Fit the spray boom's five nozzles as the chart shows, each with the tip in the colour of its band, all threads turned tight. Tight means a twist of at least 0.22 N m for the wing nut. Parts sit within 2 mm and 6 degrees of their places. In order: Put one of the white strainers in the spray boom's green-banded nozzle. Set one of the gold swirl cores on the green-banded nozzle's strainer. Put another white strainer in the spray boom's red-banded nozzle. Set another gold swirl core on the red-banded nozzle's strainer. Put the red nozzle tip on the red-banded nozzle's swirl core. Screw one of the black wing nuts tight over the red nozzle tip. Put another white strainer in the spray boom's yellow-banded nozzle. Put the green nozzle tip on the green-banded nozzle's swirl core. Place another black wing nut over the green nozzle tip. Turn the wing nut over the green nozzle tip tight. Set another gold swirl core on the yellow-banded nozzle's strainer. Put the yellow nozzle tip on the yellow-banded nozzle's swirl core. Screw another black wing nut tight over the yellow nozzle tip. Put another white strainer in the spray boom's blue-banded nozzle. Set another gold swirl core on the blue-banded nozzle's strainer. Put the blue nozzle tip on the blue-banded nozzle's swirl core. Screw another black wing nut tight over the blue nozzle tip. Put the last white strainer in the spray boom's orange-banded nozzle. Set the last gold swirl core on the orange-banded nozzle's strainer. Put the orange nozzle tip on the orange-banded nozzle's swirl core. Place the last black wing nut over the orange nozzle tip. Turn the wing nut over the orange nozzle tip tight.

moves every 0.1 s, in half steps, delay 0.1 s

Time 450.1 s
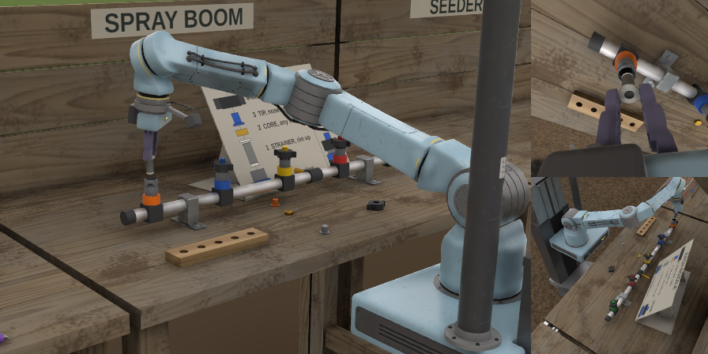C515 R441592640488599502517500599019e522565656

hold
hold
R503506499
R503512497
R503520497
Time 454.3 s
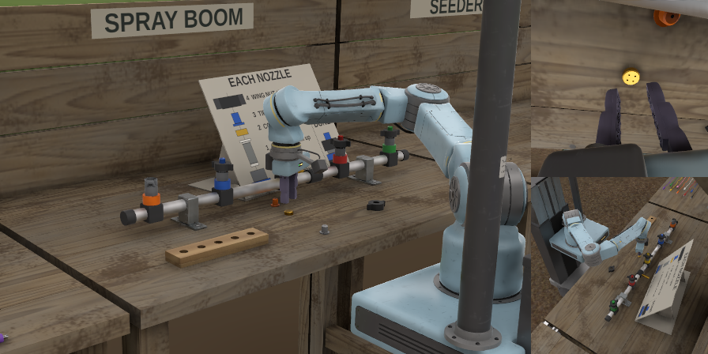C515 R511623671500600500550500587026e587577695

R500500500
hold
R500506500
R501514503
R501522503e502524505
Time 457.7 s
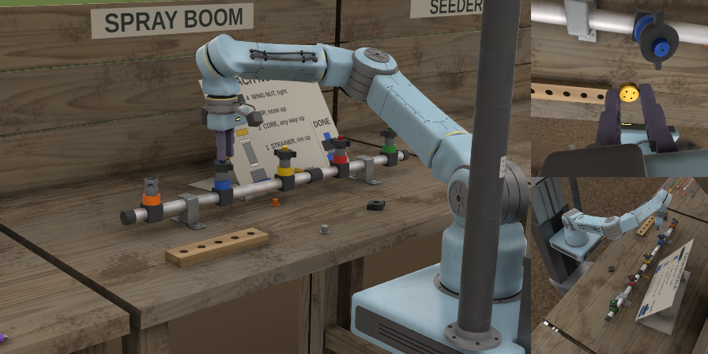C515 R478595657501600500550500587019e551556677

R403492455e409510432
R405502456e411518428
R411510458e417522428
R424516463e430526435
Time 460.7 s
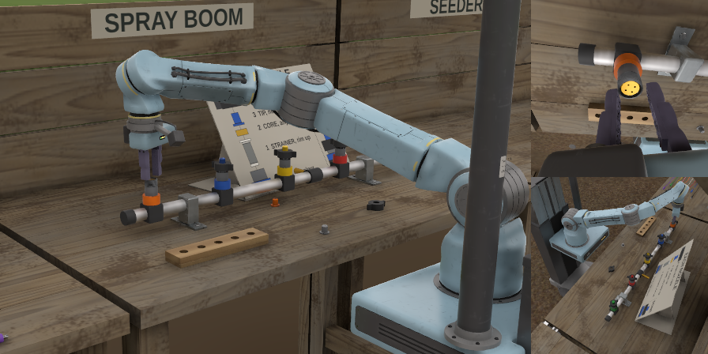C515 R441601639500600500550500586026e519564652

R532486511494538492500
R545496516491554488500
R552502520487568489500e544478539
R556508522484574490500e553484548
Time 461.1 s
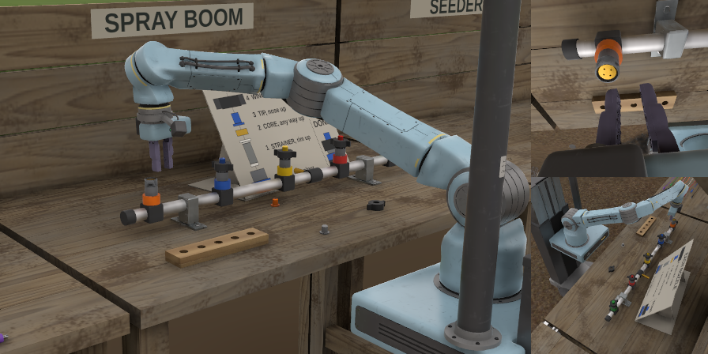C515 R448598641505600495571500570020e524558655

R554510521482574491500e557494556
R554512521481574493500e563502562
R552516522480574495500e572500561
R550516522479574499500e581494558
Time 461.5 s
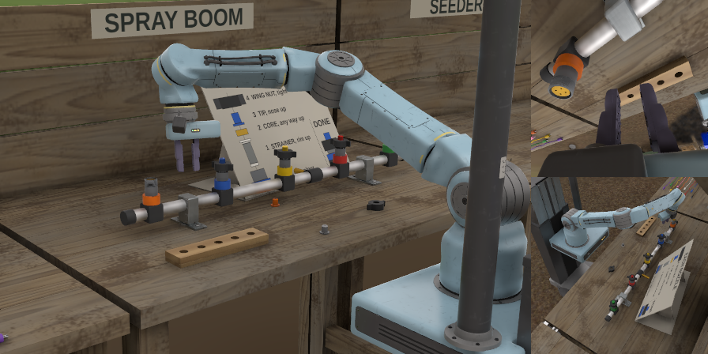C515 R459600646504598480597501522020e537557667

R550516522478574501500
R551518524479576505500
R549520524480576508500
R549520524482572509500
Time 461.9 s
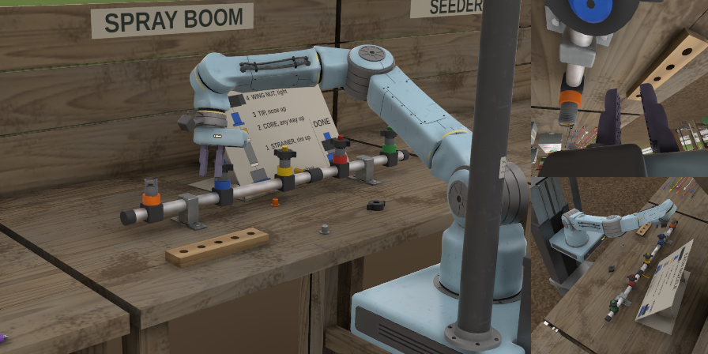C515 R470603650488593467594500467020e556554678

R549520524483574511500
R549520524486574514500e604466513
R547520523490572518500e592458498
R543520522492566516500e576450484
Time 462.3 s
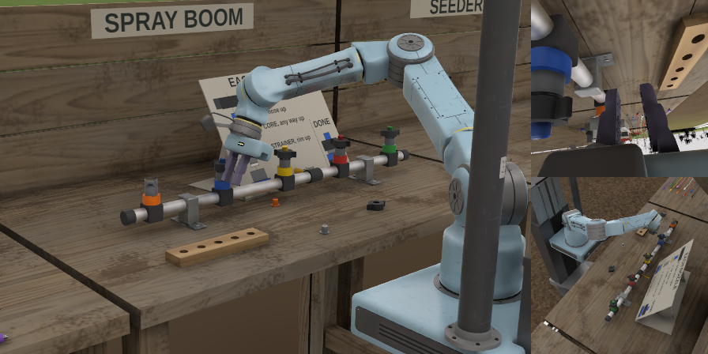C515 R480608655462587470563500422020e578548683

R540518520493558514500e551434463
R530516517495548513500e525424447
R521510512497534509500e505434451
R513506507498522506500e494450458
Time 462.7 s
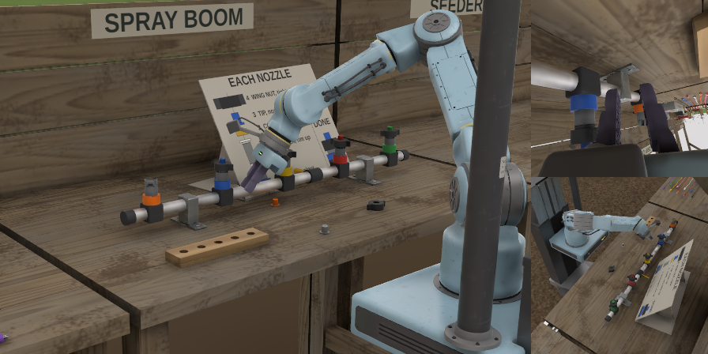C515 R489612660443581487523501403020e589535676

R508504507501516504500e487458459
R509506505501516504500e479454452
R509506505499516504500e470450441
R509508505499514504500e456446427
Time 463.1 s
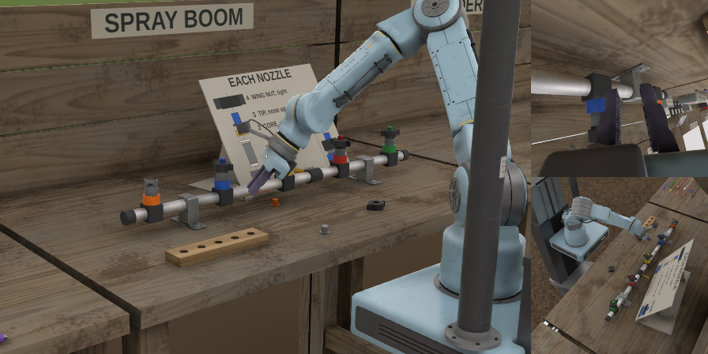C515 R491614661439579495509500400020e586524666

R511504506501514504500e445444415
R510502508501516504500e443452414
R511502504499518504500e448466420
R513506511501522504500
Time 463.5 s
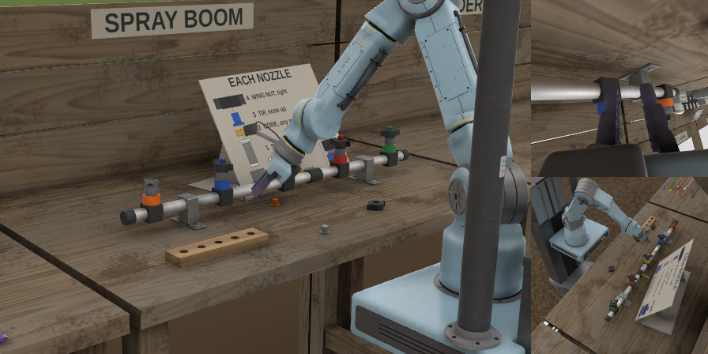C515 R493615662436577500499500400020e576513650

R516508514504528508500
R516510516504530508500
R516510514504530508500
R519514517504534508500
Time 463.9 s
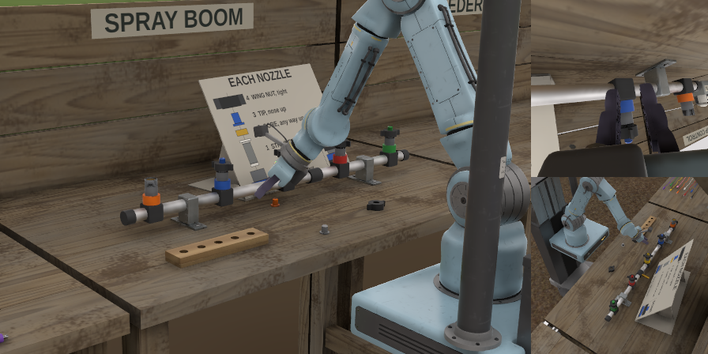C515 R496617664434573514479500402020e566509637

R522516521505544510500
R524520528506554513500
R524520528507550511500e436518465
R518516521506536506500e434518451
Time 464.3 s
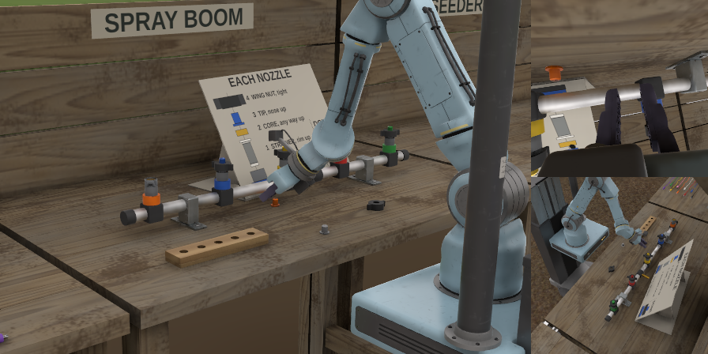C515 R501620669436567537449500414020e556510630

R511510517507526505500e431520438
R505508515505524504500e427526430
R505508515505524504500e428532426
R507508515505524504500e428540422
